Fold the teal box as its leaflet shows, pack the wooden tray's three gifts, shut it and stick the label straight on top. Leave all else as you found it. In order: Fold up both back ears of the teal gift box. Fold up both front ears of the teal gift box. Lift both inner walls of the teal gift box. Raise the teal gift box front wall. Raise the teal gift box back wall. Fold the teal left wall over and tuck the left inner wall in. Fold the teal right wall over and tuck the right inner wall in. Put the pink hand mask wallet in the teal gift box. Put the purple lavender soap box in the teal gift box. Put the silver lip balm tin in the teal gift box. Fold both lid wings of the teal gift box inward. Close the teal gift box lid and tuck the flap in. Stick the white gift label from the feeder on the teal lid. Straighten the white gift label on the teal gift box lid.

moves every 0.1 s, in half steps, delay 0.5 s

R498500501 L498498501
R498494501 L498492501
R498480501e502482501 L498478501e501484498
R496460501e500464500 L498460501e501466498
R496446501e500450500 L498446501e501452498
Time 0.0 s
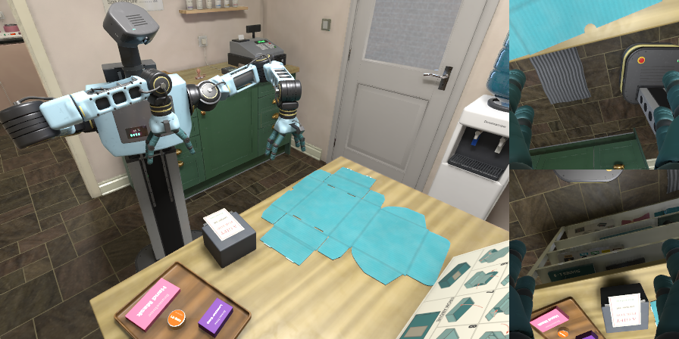C533 R435608439500600500589500545112t519434631i519566631m481566631r481434631e373563395 L530624470500600500411500455112t519566631i519434631m481434631r481566631e512569545

R496440501e500446500 L496440501e502450499
R498446501e502446501 L496444501e502450499
R498458501e502454499 L498458501e502452499
Re501472498 Le501468498
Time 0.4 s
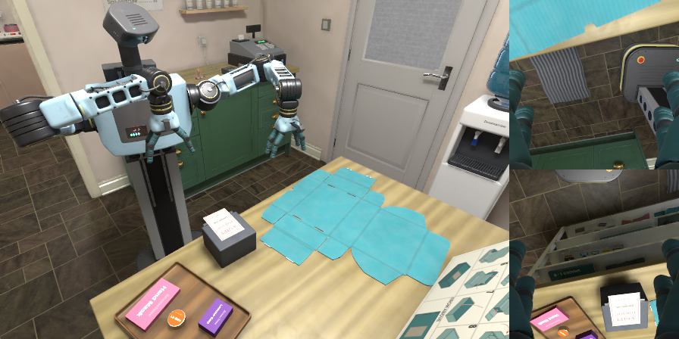C533 R435606439500600500589500545112t519434631i519566631m481566631r481434631e373562396 L530622470500600500411500455112t519566631i519434631m481434631r481566631e512569545

hold
hold
hold
hold
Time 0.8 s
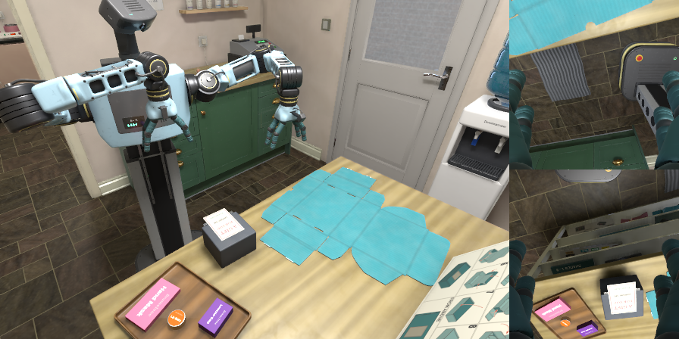C533 R435596439500600500589500545112t519434631i519566631m481566631r481434631e373553396 L530612470500600500411500455112t519566631i519434631m481434631r481566631e512560545

hold
L494498498
L487500494496500505500
L474502489493498510500
L458502480486496519500
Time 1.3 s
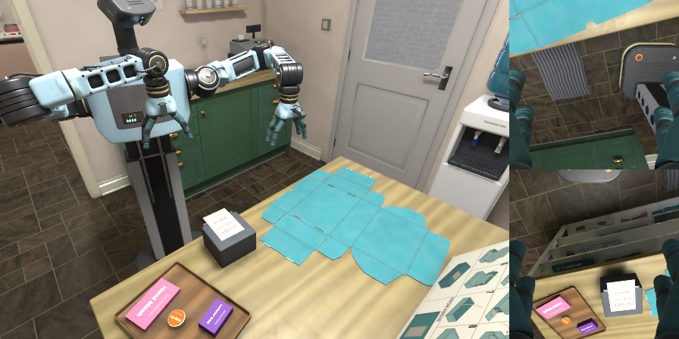C533 R435594439500600500589500545112t519434631i519566631m481566631r481434631e373550395 L530611470500600500411500455112t519566631i519434631m481434631r481566631e512556545

L440498471482494528500
L424494460475490539500e497498503
L408486450472486548500e497494503
L398476443467480557500e495494505
L392460435465474567500e494496507
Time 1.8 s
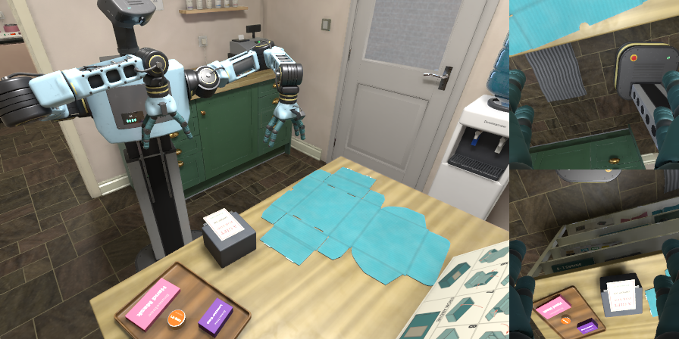C533 R435594439500600500589500545112t519434631i519566631m481566631r481434631e373550395 L528611469496600498411495455112t519566631i519434631m481434631r481566631e512556545

L392440426463466575500e493498509
L400420420462456583500e493498510
L417404417465446590500e493500510
L443390416469436597500e490498512
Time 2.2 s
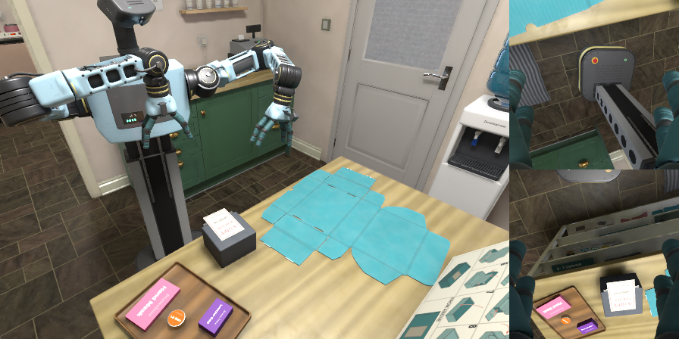C533 R435594439500600500589500545112t519434631i519566631m481566631r481434631e373550395 L514610461474595483418469452112t519566631i519434631m481434631r481566631e512556546

L474384414475428603500e490496512
L510388418485420608500e490498512
L548404426496414613500e490500512
L582430438507410618500e490500514
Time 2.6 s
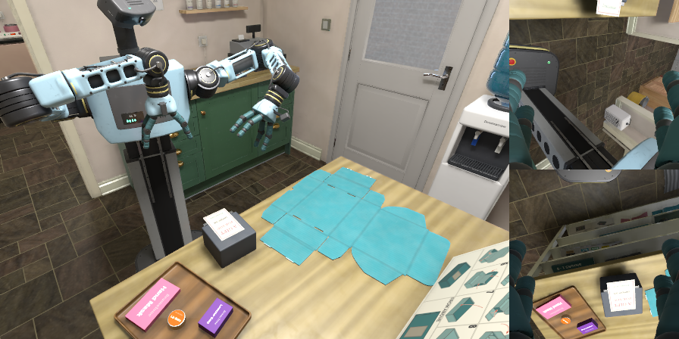C533 R435594439500600500589500545112t519434631i519566631m481566631r481434631e373550395 L495600448444570456452429449112t519566631i519434631m481434631r481566631e511555547

L607466453516406621500e488498513
L622508472528406624500e489504516
L622552493540406625500e489506516
L615588513550410626500e492512514
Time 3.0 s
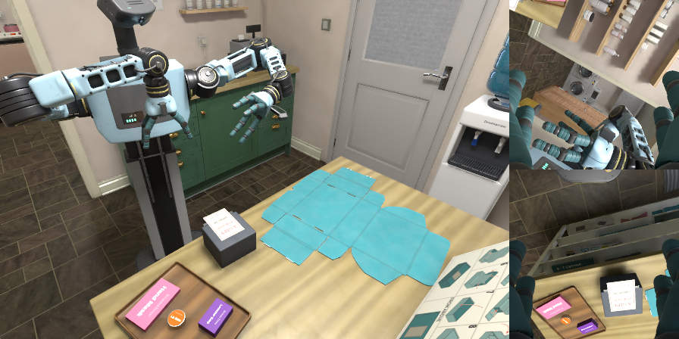C533 R435594439500600500589500545112t519434631i519566631m481566631r481434631e373550395 L492579432441525423523415454112t519566631i519434631m481434631r481566631e509554549

L593614530559416622500e499526512
L562618540566428614500e509544507
L518604540568450600500e518554495
L482574534567472581500e527558485
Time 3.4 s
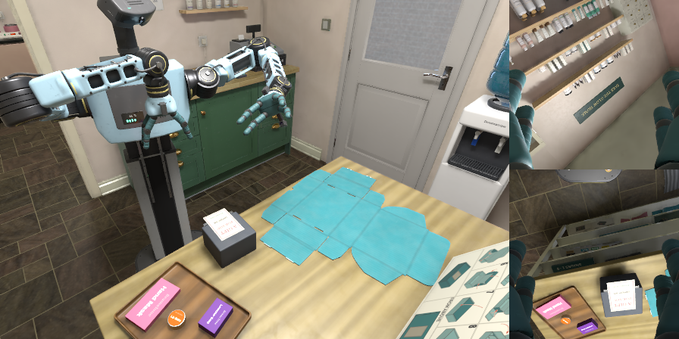C533 R435594439500600500589500545112t519434631i519566631m481566631r481434631e373550395 L511574424481506402590462480112t519566631i519434631m481434631r481566631e507554551

L456544531563492565500e531552471
L438518530560508552500e535548462
L426498535556520545500e535540458
L422482541552528537500e533530455
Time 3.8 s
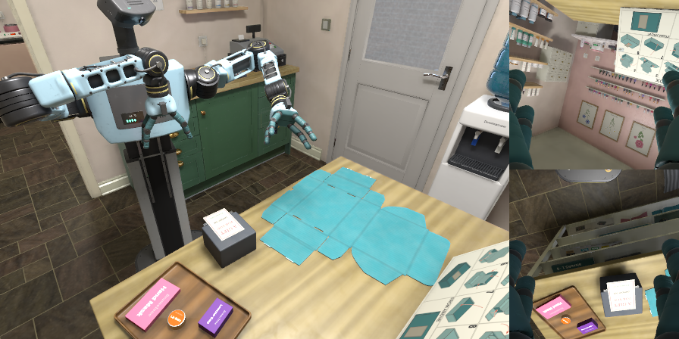C533 R435594439500600500589500545112t519434631i519566631m481566631r481434631e373550395 L528593428513538409592531526112t519566631i519434631m481434631r481566631e507558553

L423470547547532532500e529516454
L427464552543534524500e525508455
L437460553538536519500e524502459
L448460552534534513500e521500462
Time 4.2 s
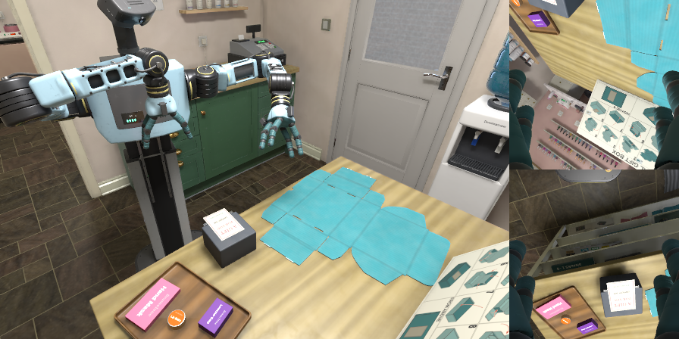C533 R435594439500600500589500545112t519434631i519566631m481566631r481434631e373550395 L521602434496571429574550546112t519566631i519434631m481434631r481566631e511567550

L457462548528530512500
L467466543523526508500
L476474533517520505500
L483482522512514503500
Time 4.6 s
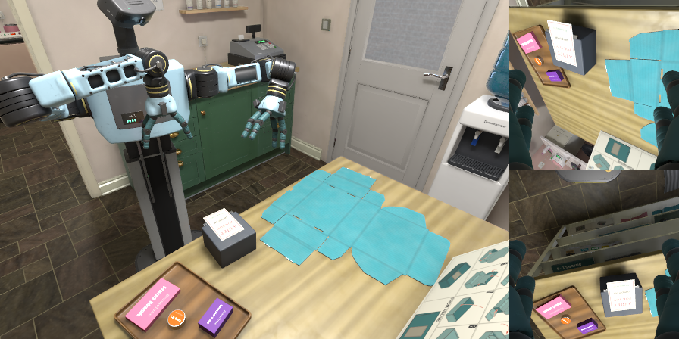C533 R435594439500600500589500545112t519434631i519566631m481566631r481434631e373550395 L508598443472584454573550547112t519566631i519434631m481434631r481566631e516570543

L490490512508508502500
hold
hold
L496498501
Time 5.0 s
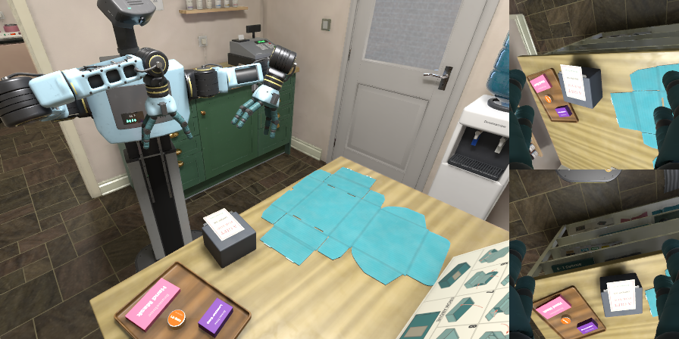C533 R435594439500600500589500545112t519434631i519566631m481566631r481434631e373550395 L501592451460588473577548542112t519566631i519434631m481434631r481566631e518570538

hold
hold
hold
hold
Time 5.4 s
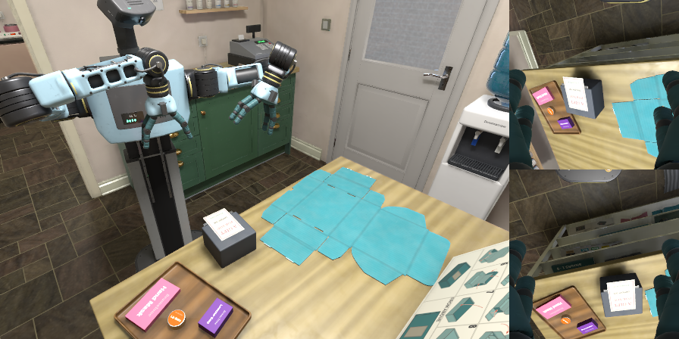C533 R435594439500600500589500545112t519434631i519566631m481566631r481434631e373550395 L500590453458588479579547540112t519566631i519434631m481434631r481566631e519570536

L495498503
hold
hold
L496498501
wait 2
B500501500
B502505503
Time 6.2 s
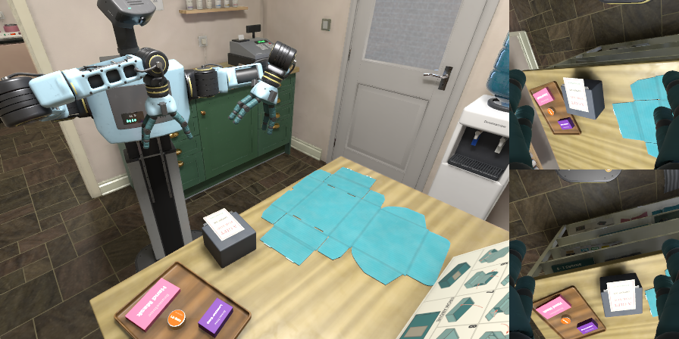C533 R435594439500600500589500545112t519434631i519566631m481566631r481434631e373550395 L499590454458588479579547540112t519566631i519434631m481434631r481566631e519570536

L498498501 B505513507
B508522511
B511530515
B514537519
B516544522
B517549525
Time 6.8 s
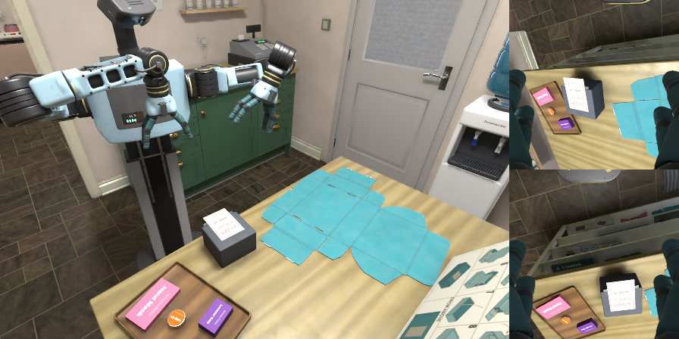C533 R435594439500600500589500545112t519434631i519566631m481566631r481434631e374550396 L500590454458588479579547540112t519566631i519434631m481434631r481566631e520570536

B519554527
B520557529
R499500502 B521560530
B521562531
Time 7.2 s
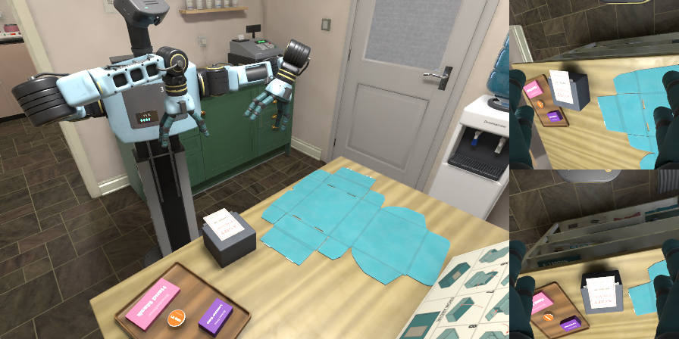C533 R450594442500600500587500549112t519434631i519566631m481566631r481434631e391550396 L514590460459588477577547544112t519566631i519434631m481434631r481566631e531570543

B521562531
B521560531
B521558530
B519555528
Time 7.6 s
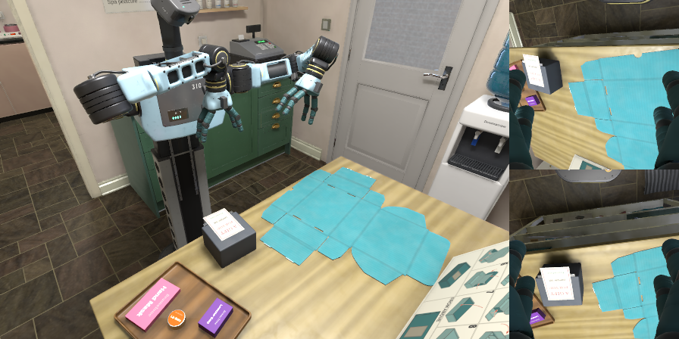C533 R478594450500600500583500556112t519434631i519566631m481566631r481434631e422550400 L540590473461588474573547549112t519566631i519434631m481434631r481566631e550570557

B518550525
B516544522
B514537519
B511531516
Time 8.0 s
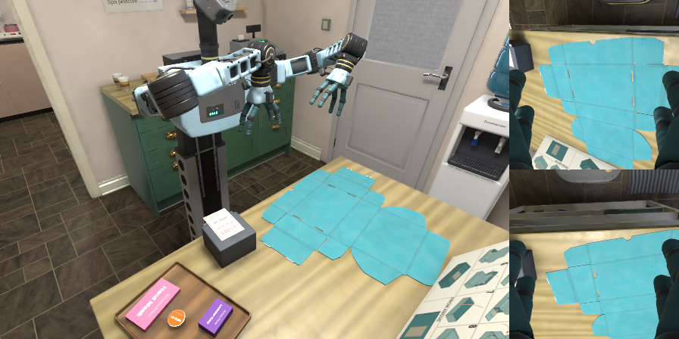C533 R510594463500600500578500563112t519434631i519566631m481566631r481434631e459550407 L570590491463588471568547556112t519566631i519434631m481434631r481566631e571570575

B508523512
B505515507
hold
hold
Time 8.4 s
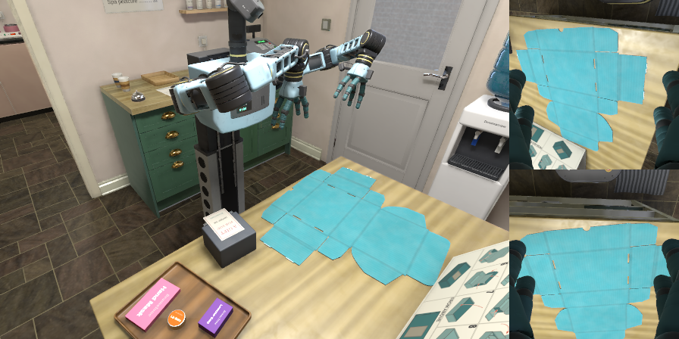C533 R535594475500600500573500569112t519434631i519566631m481566631r481434631e488550415 L593590507465588468564547561112t519566631i519434631m481434631r481566631e588570592

hold
hold
hold
hold
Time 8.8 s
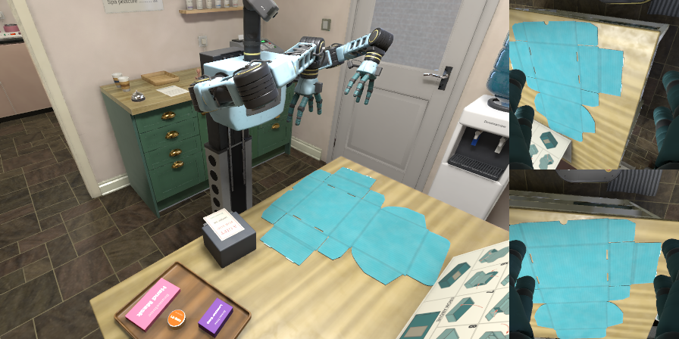C533 R547594481500600500570500571112t519434631i519566631m481566631r481434631e502550420 L603590516467588466561547563112t519566631i519434631m481434631r481566631e595570600

hold
hold
hold
R498532479t500505500i500495500m500495500r500505500
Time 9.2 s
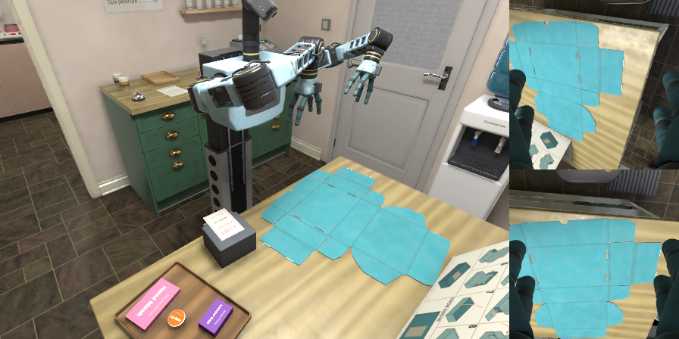C533 R546594481500600500570500571112t519434631i519566631m481566631r481434631e502550420 L602590515467588467562547563112t519566631i519434631m481434631r481566631e595570600

R504566457
R504592441500498500500t500504500
R504598435t500505501i500492502m500492502r500508502
R504600435t500501500i500499500m500499500r500501500
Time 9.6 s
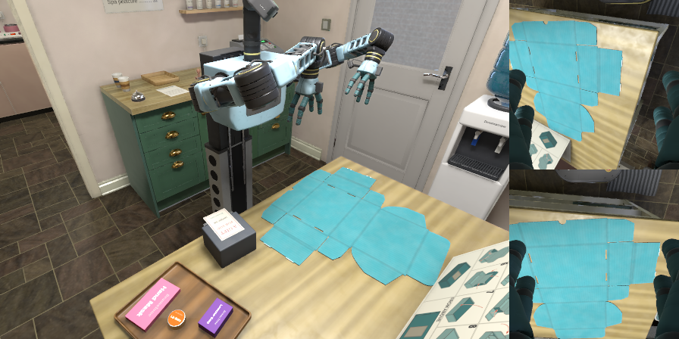C533 R547594481500600500570500571112t519434631i519566631m481566631r481434631e502550420 L603590516467588467561547563112t519566631i519434631m481434631r481566631e595570600

R503598437t500505501i500492502m500492502r500508502e469548471
R503598438498498499500t500499499i500502499m500502499r500498499e470542475
R505598437
R505598437t500497499
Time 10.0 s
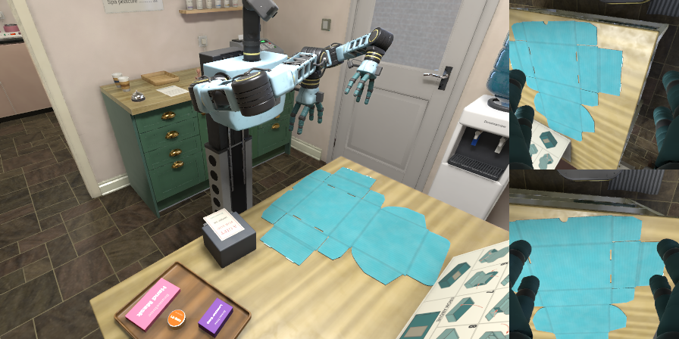C533 R548603476500600500570500572106t519439631i519561631m481561631r481439631e500555416 L603590516467588466561547563112t519566631i519434631m481434631r481566631e595570600

R505598437500498500500
R503602443
R501606452
R500610471
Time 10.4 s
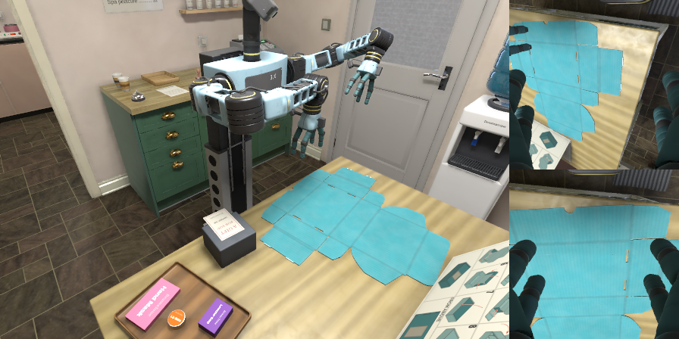C533 R549621464500600500569500572097t519443632i519556633m481556633r481444633e495564411 L603590516467588467562547563112t519566631i519434631m481434631r481566631e595570600

R498608485e505544505
R497586495
R498556499
R498528499
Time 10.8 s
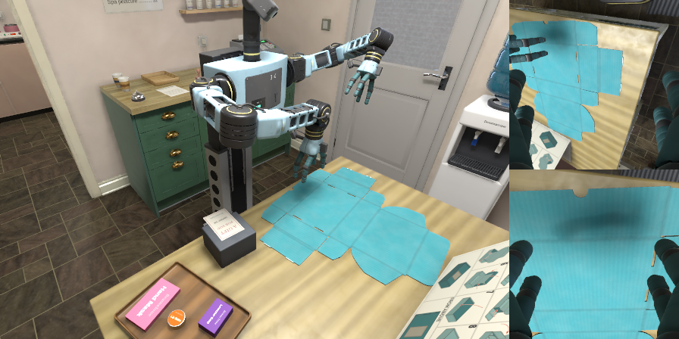C533 R550638454499600500568500573103t519440631i519559631m481559631r481441631e490572408 L603590516467588467562547563112t519566631i519434631m481434631r481566631e595570600

R497512503
R498510516 L498500499
R502510530500502500500
R518510547
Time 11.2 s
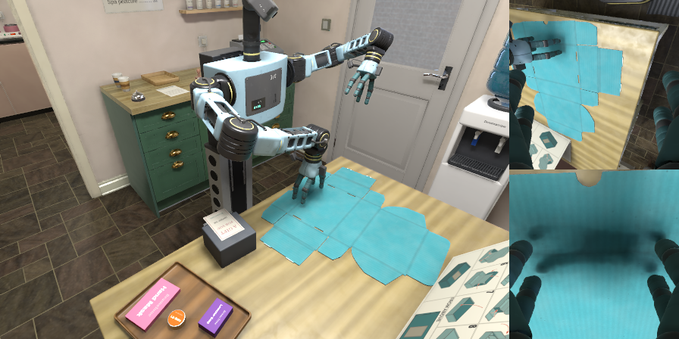C533 R550657450499600500568501573103t519440631i519560631m481560631r481440631e490580408 L603590516467588467562547563112t519566631i519434631m481434631r481566631e595570600

R534510555499504502500t500502501i500502500m500502500
R546510550r500504501
R546510538t500504501i500503499m500503499
R533510522498502501500t500504501i500504499r500505501
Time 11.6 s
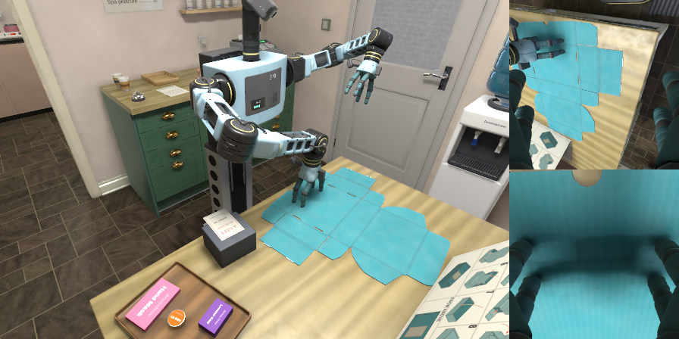C533 R551659450500600500568500573104t518439631i519559631m481559631r481439631e490582408 L603590516467588467562547563112t519566631i519434631m481434631r481566631e595570600

Rt500504501r500505501
Rt500504502m500505499r500506502
Rt500505502
Rm500508499r500506502
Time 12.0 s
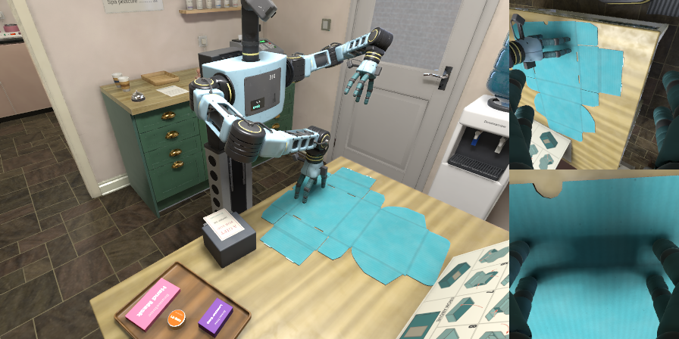C533 R555659457501600501570499572104t518437630i519558632m481558632r481437630e496583412 L602590516467588467562547563112t519566631i519434631m481434631r481566631e595570600

R504508501t500509501i500495500m500504499r500510501
R506494502t500513500i500488500m500502499r500514500 L502502501
R501478498502502499500i500488500 L500510500499500502500t500494500i500506500m500506500r500494500
R474470480514502487500t500513500i500487500r500513500 L490542491492500508500t500488500i500512500m500512500r500488500
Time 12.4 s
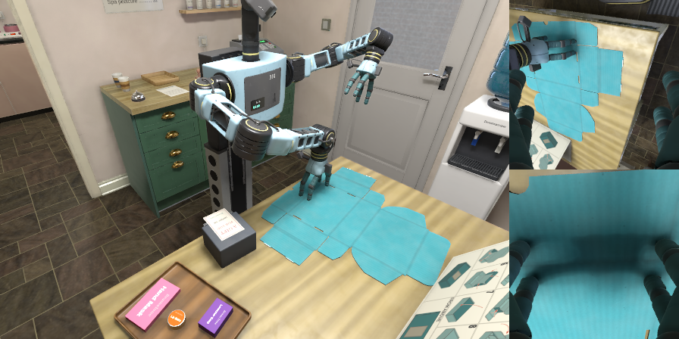C533 R558659459501600500570499571105t519438630i519560631m481556632r481438630e500584414 L603590516467588467562547563112t519566631i519434631m481434631r481566631e595570600

R439466458528500473500t500505501i500493501m500491501r500508501e368486430 L474578482484500514500t500488500i500512500m500512500r500488500
R415470441539500463500t500515500i500478499m500472500r500523499 L459602474478500519500t500489500i500511500m500511500r500489500
R406472436545500458500t500503500i500497500m500496500r500503500 L456612471478498521500t500489500i500511500m500511500r500489500
R408476435545500458500i500500499m500502499r500499499 L462616471475498522500t500496500i500502500m500502500r500498500
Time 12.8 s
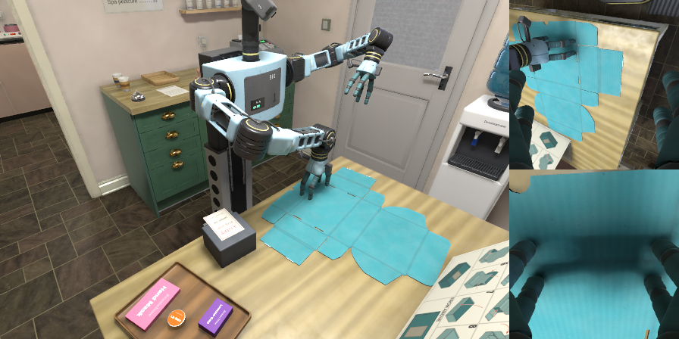C533 R559659459500600500570500572092t519446631i519555631m481556632r481446631e500584415 L603590516467588467562547563112t519566631i519434631m481434631r481566631e595570600

R412478436545498458500i500507500m500501499r500492500 L468620472475498522500t500494500i500510500m500510500r500490500
R414478437543498458500 L468620472475498522500i500504500m500504500r500496500
R412478436543500458500i500502500 L466620474475498522500
R410480434543500458500m500498500 L464620473478498521500t500496500i500506500m500506500r500494500
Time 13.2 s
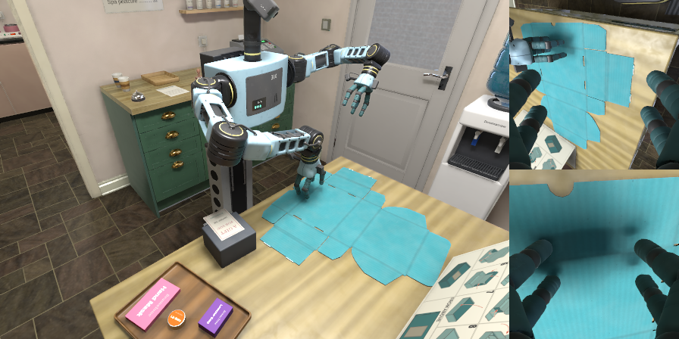C533 R550654453515597516568477570061t519460632i519538631m481543632r481464631e483582405 L599603512459581459557558558087t519551631i519448631m481448631r481552631e592571604

R414484435543500458500 L466618474478498519500t500488499i500519499m500519499r500481499
R430496445538500461500 L470608475483498516500t500497500i500504500m500504500r500496500
R449512459532502467500 L475592478487498511500t500504500i500495500m500495500r500504500
R471514477 L485560487i500491500m500491500r500509500
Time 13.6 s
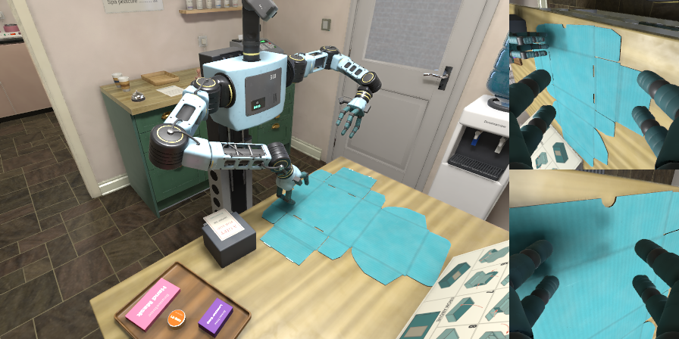C533 R535649442538583541558444560069t519457631i519543631m481544631r481458631e446583404 L593624507449568448547573549072t519544631i519455632m481455632r481545632e591572605

R486510490509500490500 L491530495
hold
L498502501
hold
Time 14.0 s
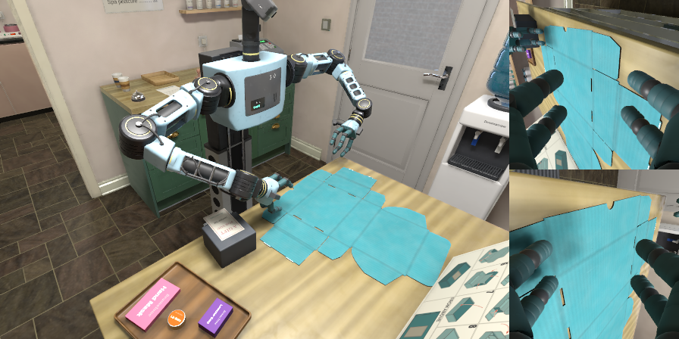C533 R522647433555560558542420543070t519457631i519543631m481543631r481457631e425580412 L587643502441554440537584539056t519537631i519465632m481465632r481535631e596576599

R502498494 L502500499
R518496466 L516496486
R535494433 L531494471
R550492408500498500500e560518469 L543494458500498500500
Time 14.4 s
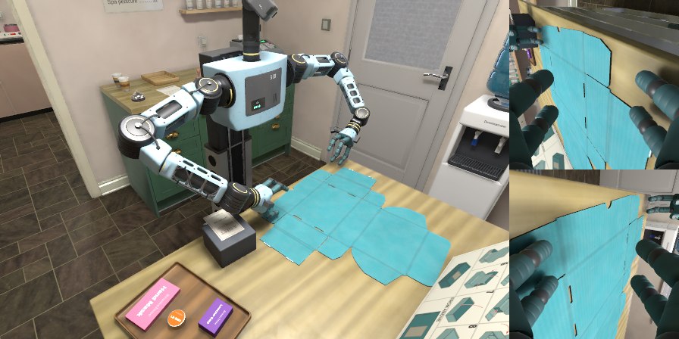C533 R519649431559552562536415538070t519457631i519543631m481543631r481457631e423581413 L586648500441552438536585538069t519543631i519458631m481458631r481542631e598579596

R555492399e572516466 L546494455
R557492400500498500500e579518468 L548494455e524510459
R558492402498498499500 L545494457e525506453
R564494406 L545494457500498500500
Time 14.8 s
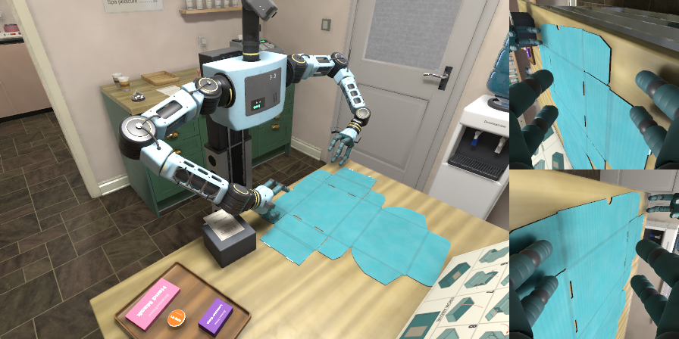C533 R521648428559552562536415538070t519457631i519543631m481543631r481457631e424581413 L588648499441552438536585538069t519543631i519458631m481458631r481543631e599579595

R571498410e602536483 L547494457
R575500411e615544490 L547496457
R575504415e629544500 L548496455
R568510426e636540511 L548498455499498498500
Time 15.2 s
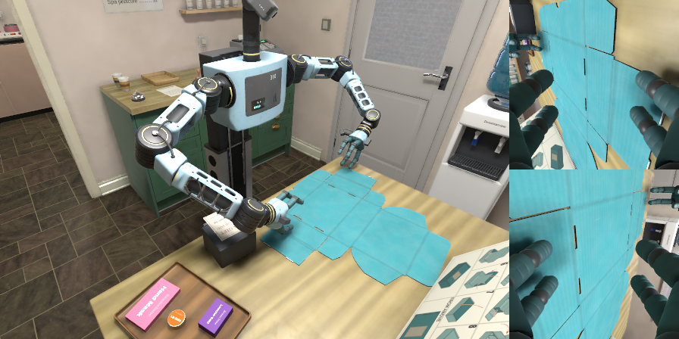C533 R531647410558552563536415538070t519457631i519543631m481543631r481457631e436584407 L596647491441552438536585538069t519543631i519458631m481458631r481543631e603581589

R559516444 L547498457e511522451
R538522469 L547498457e507532452
R521522491 L545500457
R510516507 L545500457
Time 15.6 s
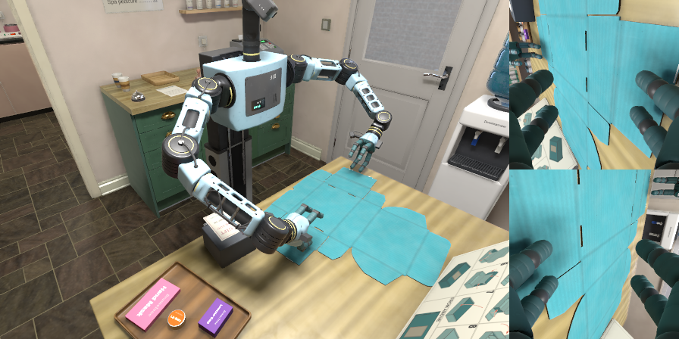C533 R543647394557552563535415539070t519457631i519543631m481543631r481457631e453590404 L604647484441552438535585538069t519543631i519458631m481458631r481543631e607583581

R512508516 L543502456e503530437
R518502524 L543502458e499536437
R527500530 L540506461
R533500538 L536510468500498500500
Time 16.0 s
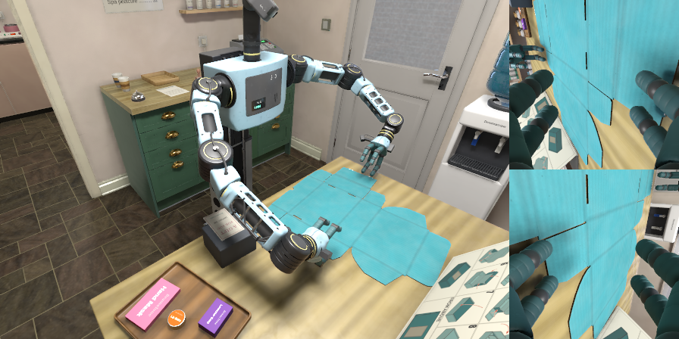C533 R552650384557552563535415538070t519457631i519543631m481543631r481457631e475595407 L613647476442552437536585538069t519543631i519458631m481458631r481543631e609586572

R539500540 L528512475
R537500539 L516516481
R534500536t500499500 L503516488
R522500527r500499500 L497512495
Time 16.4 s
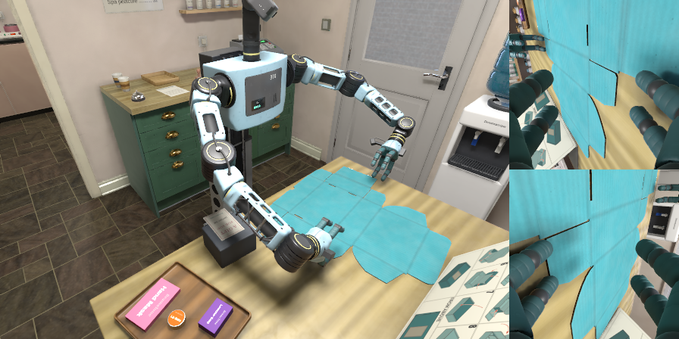C533 R555651387557553563535415539069t519457631i519543631m481543631r481457631e477596407 L621647468442552437536585538069t519543631i519458631m481458631r481543631e610591562

hold
hold
hold
Rt500498500r500498500
